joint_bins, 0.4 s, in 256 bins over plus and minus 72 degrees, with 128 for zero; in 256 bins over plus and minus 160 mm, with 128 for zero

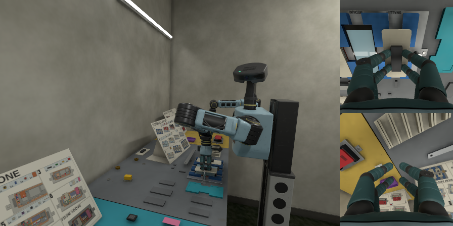R joints 66 119 -64 127 96 -79 -54, 313 -481 162, 16 -8 -98, 43 90 0, 12, tips 19 -14 131, 19 14 131, -19 14 131, -19 -14 131. L joints 107 22 -114 132 93 -67 16, 263 38 57, -4 1 -100, 0 100 1, 19, tips 19 18 131, 19 -18 131, -19 -17 131, -19 18 130. Torso joints 643. Base. Camera 156 1070 521, 31 -94 -15, -95 -31 2

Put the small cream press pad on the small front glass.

128 128 128 128 128 128 128 26 128 128 128 128 128 128 128 128 128 128 128 128 128 128 128 128 128 128 128 11 128 128 128 128 128 128 128 128 128 128 128 128 128 128 128 128
